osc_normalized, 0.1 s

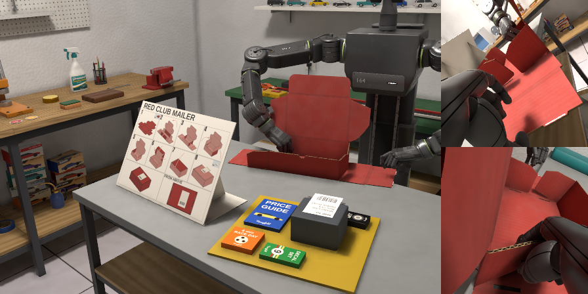R 423 -232 24, -34 4 -94, 17 99 -2, 0, tips -1 47 98, 18 39 102, 7 49 106, -9 36 47, -18 36 42. L 411 147 21, 10 -32 -94, -28 90 -34, 25, tips 13 -13 90, 13 -66 91, 5 -36 63, -8 -34 56, -18 -33 50. Base. Camera 1831 447 645, -77 -53 -36, -56 83 -4

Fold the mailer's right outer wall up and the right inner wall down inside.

[0.000, 0.000, 0.000, 0.000, 0.000, 0.000, 1.00, 0.000, 0.000, 0.000, 0.000, 0.000, 0.000, 0.000, 0.000, 0.000, 0.000, 0.000, 0.000, 0.000, 0.000, 0.000, -0.001, -0.001, -0.026, 0.000, 0.000, 0.000, 0.36, 0.000, 0.000, 0.000, 0.000, 0.000, 0.000, 0.000, 0.000, 0.000, 0.000, 0.000, 0.000, 0.000, 0.000, 0.000, 0.000, 0.000, 0.000]
